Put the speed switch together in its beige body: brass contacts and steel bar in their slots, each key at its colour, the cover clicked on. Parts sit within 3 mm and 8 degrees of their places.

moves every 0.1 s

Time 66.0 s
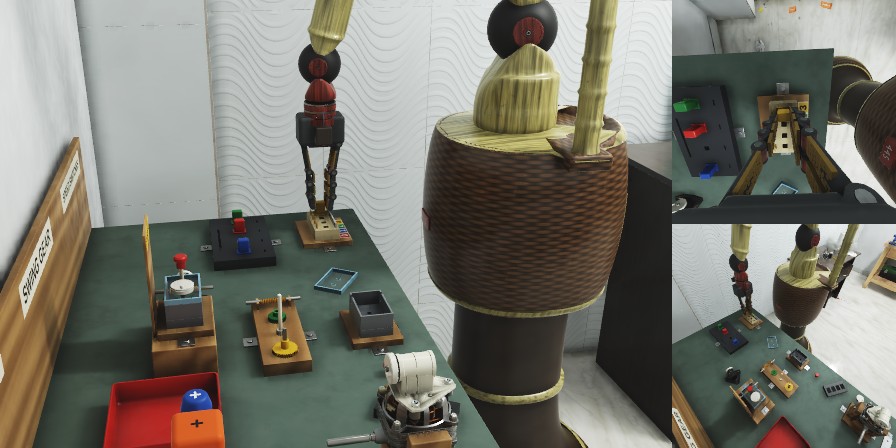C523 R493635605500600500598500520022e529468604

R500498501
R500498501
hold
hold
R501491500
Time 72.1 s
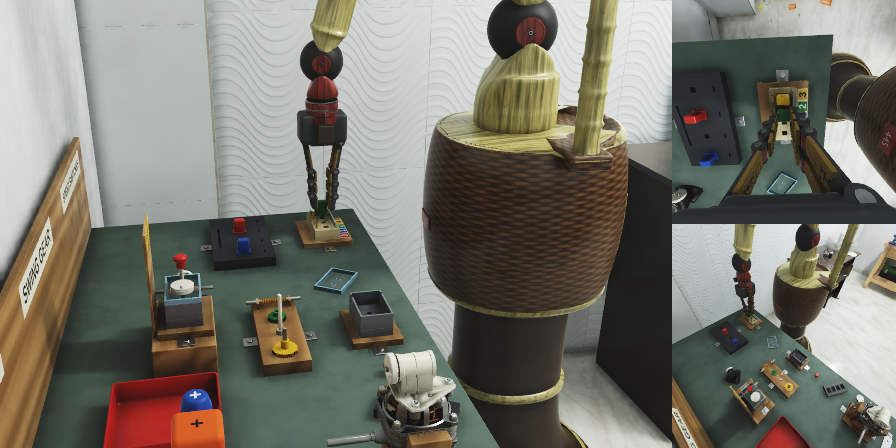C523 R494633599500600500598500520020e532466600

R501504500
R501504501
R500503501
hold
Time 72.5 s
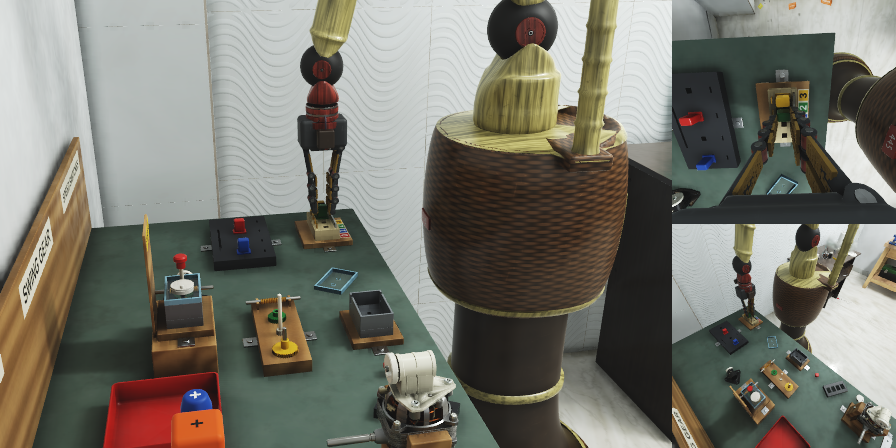C523 R494635599500600500598500520020e530467600

R501499501
hold
hold
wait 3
R501499500500500500510
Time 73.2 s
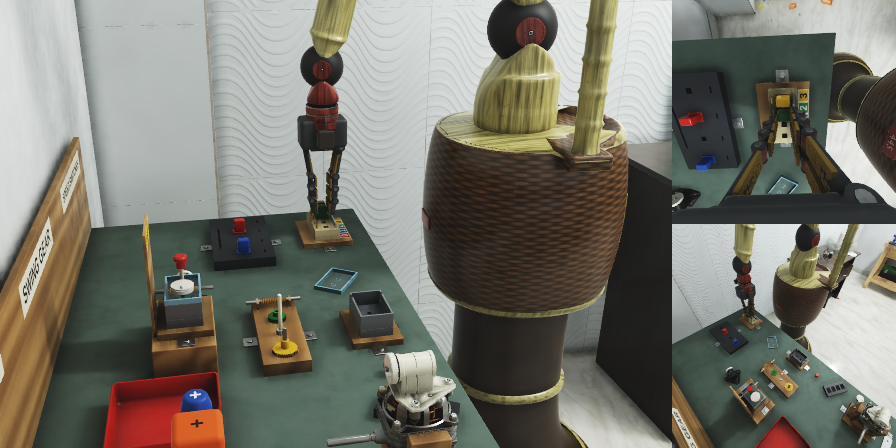C523 R494635599500600500598500520020e530467600

hold
hold
R500499501
hold
hold
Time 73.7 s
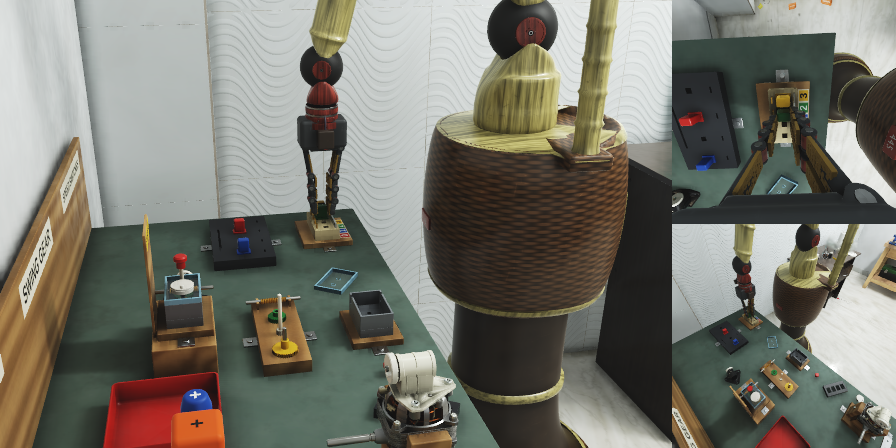C523 R494635599500600500598500520020e530468600

hold
hold
hold
hold
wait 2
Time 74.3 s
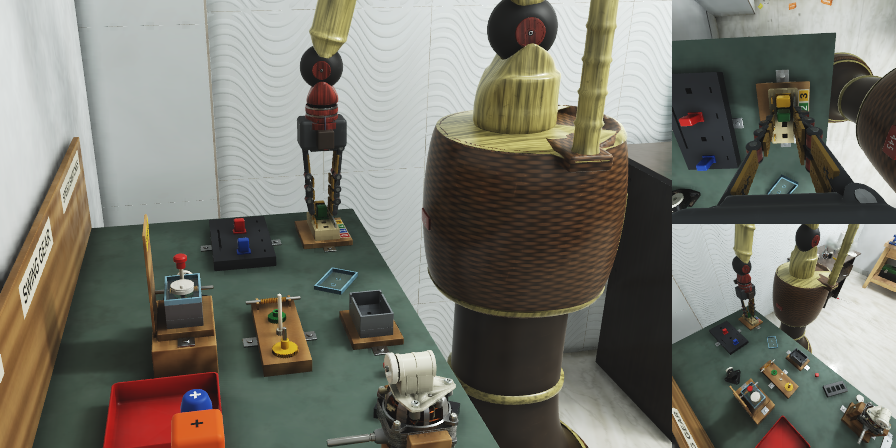C523 R494636599500600500598500520030e530468600

R501491500
R500483499
R494478494
R487479487
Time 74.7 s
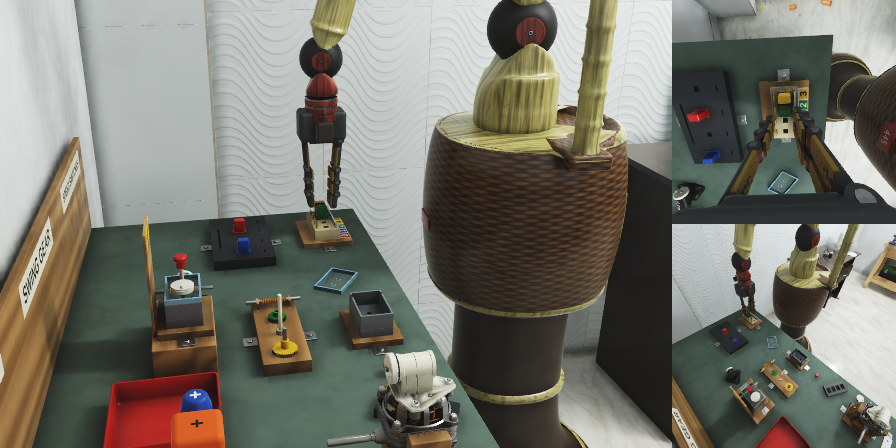C523 R493631598500600500598500520030e534464600

R474486475
R464493465
R459498460
R459499460
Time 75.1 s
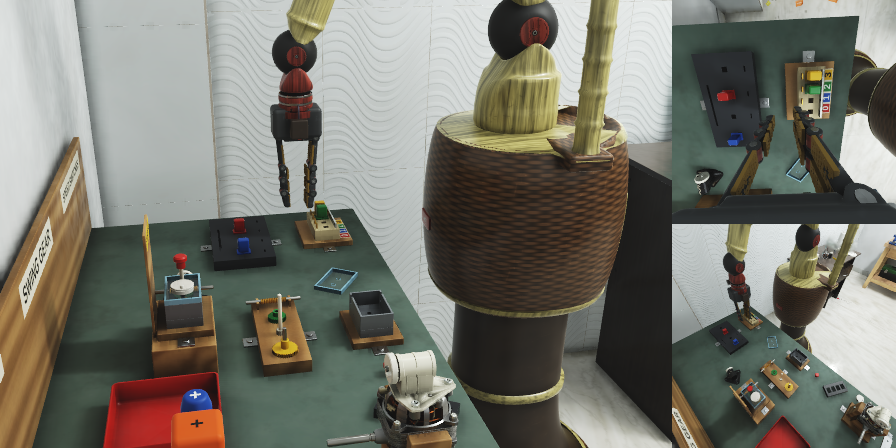C523 R480627586500600501598499520030e529466593

R459498460
R461499461
R463506464
R469515470
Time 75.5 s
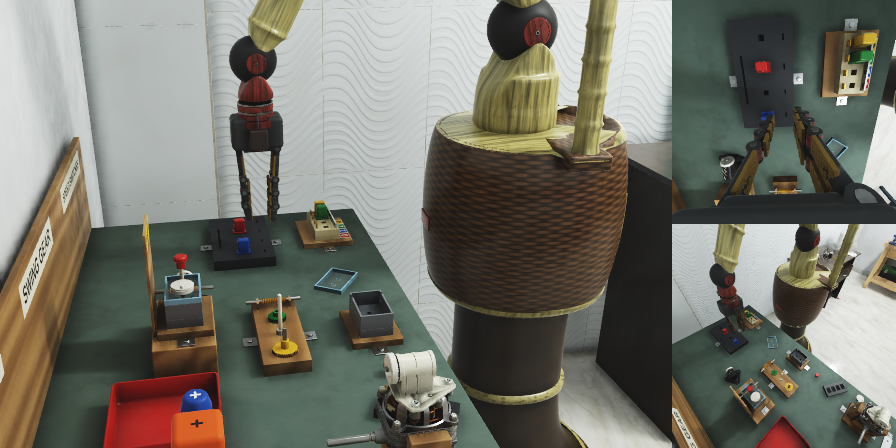C523 R463628570501600501598499520030e521472584

R480523481
R491525492
R499519500
R501510502
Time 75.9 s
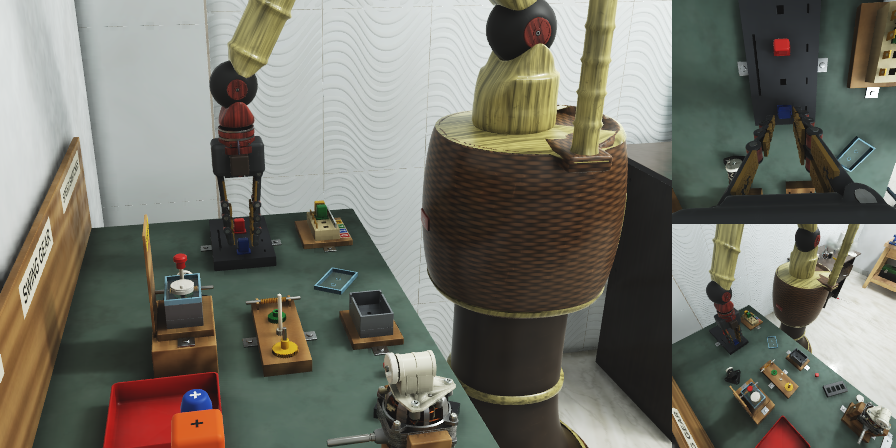C523 R458638564501600501598499520030e514480580

R502503502499500501500
hold
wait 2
R501499501500500500470
hold
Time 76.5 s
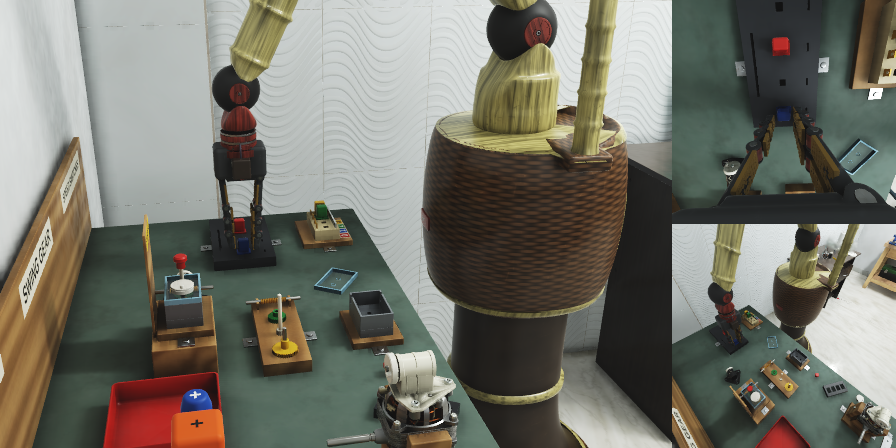C523 R458639565500600500598500520030e513481580

hold
hold
hold
hold
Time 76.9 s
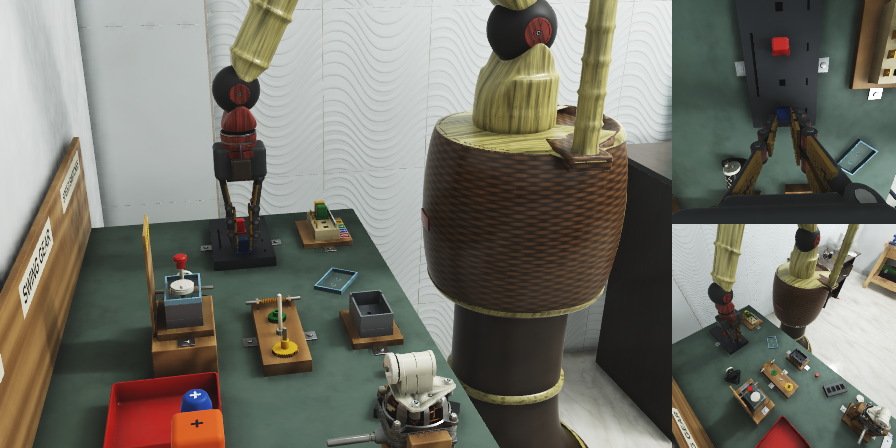C523 R458639564500600500598500520021e513481580

hold
hold
hold
hold
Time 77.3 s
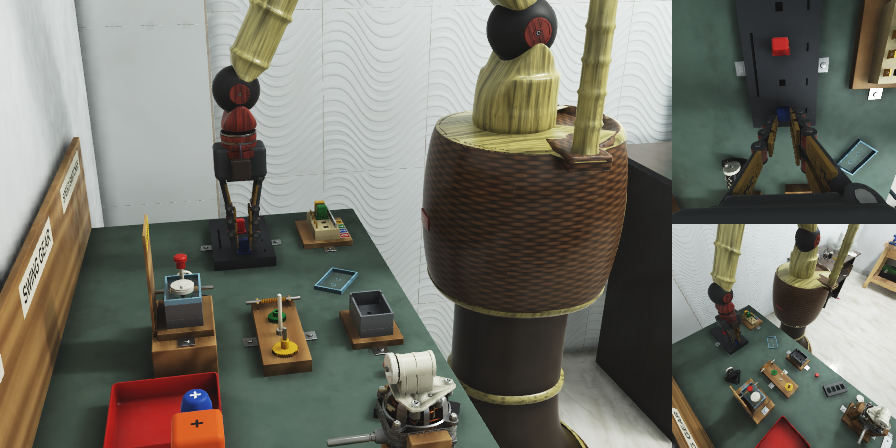C523 R458639565500600500598500520020e513481580

R501490501
R502480502
R508471507
R517470514
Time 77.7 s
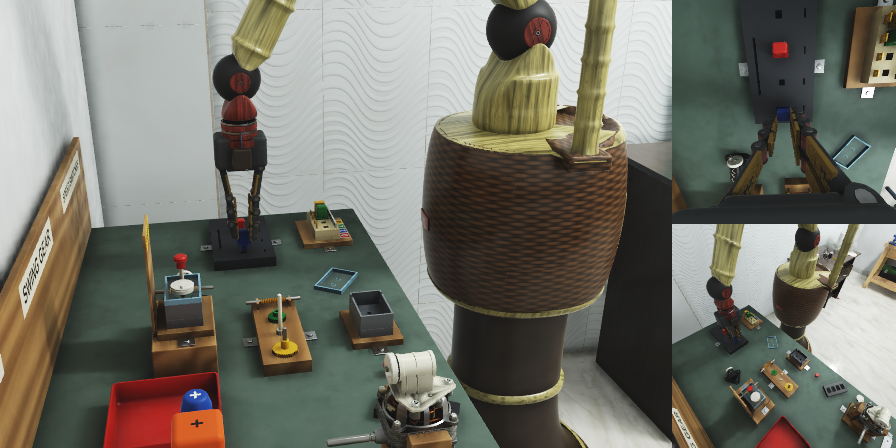C523 R458634565500600500598500520020e517476582

R531478525
R542488533
R548496537
R548498538
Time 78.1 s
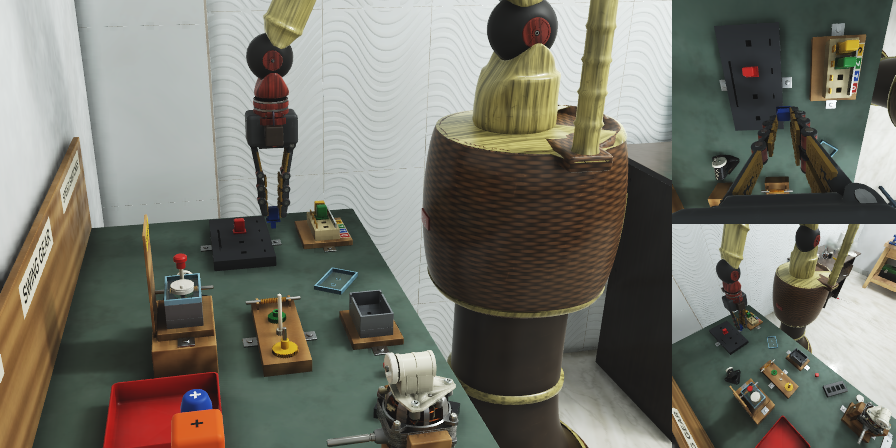C523 R474627577499600500598501520020e527467589

R548500538
R546501536
R538504529
R528507521
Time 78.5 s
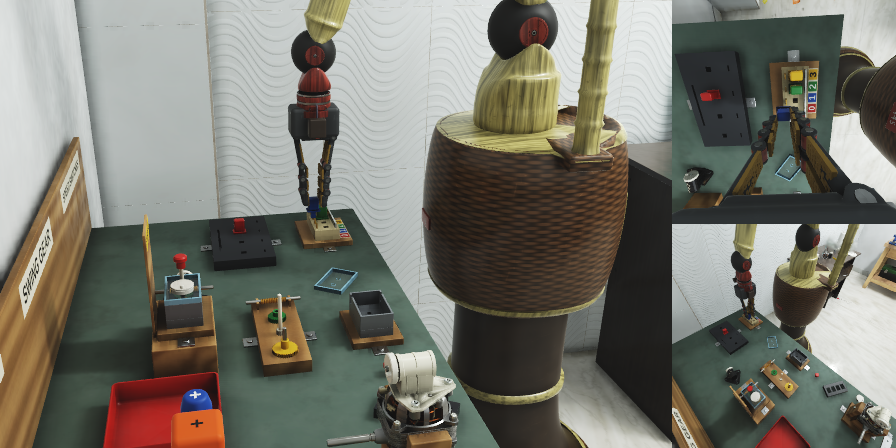C523 R492628590500600499598501520020e535463596

R514508512
R505507505
R500503501500500500500
hold
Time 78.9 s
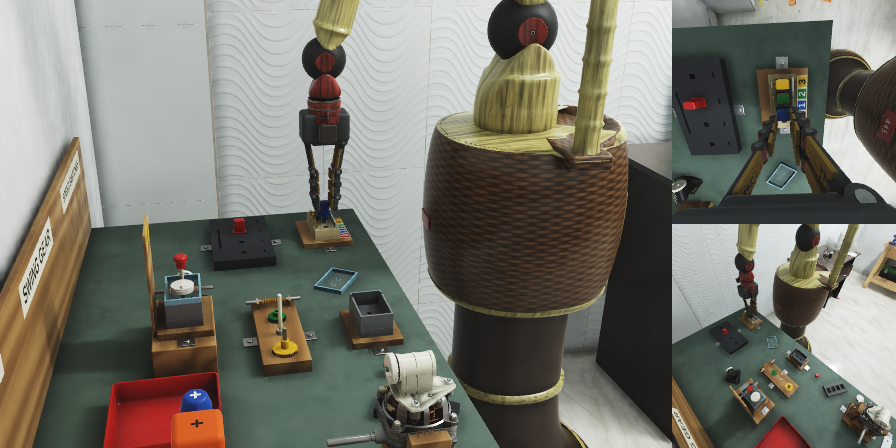C523 R495631593500600500598500520020e534464597

hold
hold
hold
R501500501
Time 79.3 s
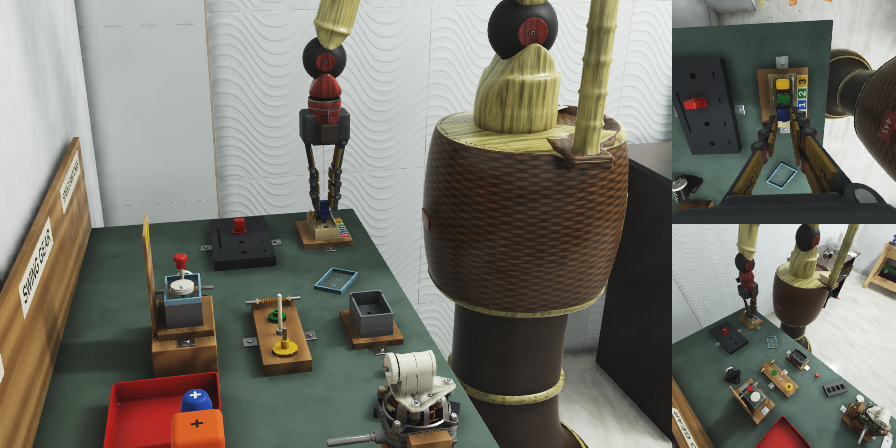C523 R495631593500600500598500520020e534464597

R501502501
R501504501
R500504500
R501505500
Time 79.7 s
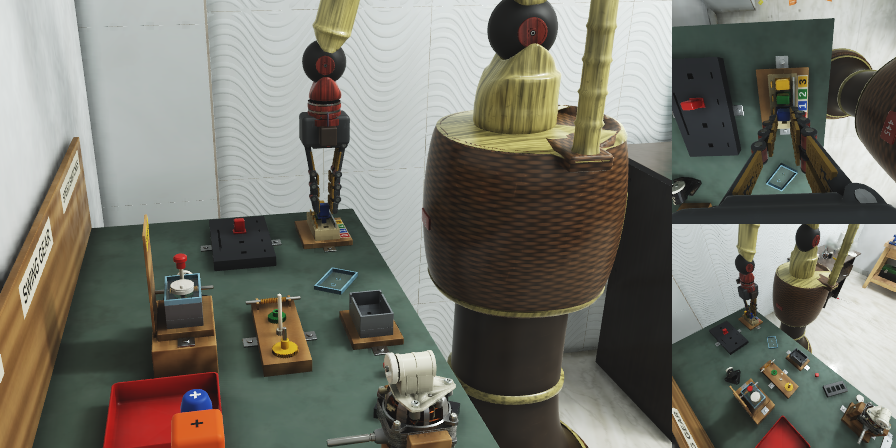C523 R495633593500600500598500520020e533465597

R501505501
R501505501
R501504501
R501503501
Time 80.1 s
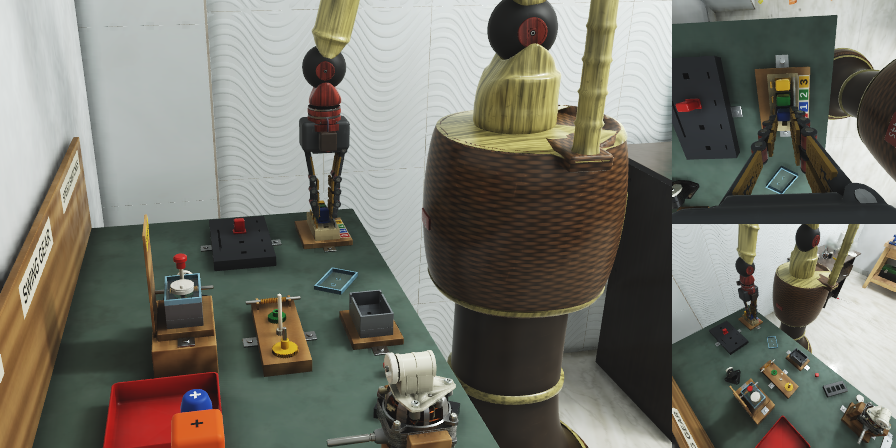C523 R495635593500600500598500520020e531467597

R501501501
R501499501
hold
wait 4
R501499501500500500510
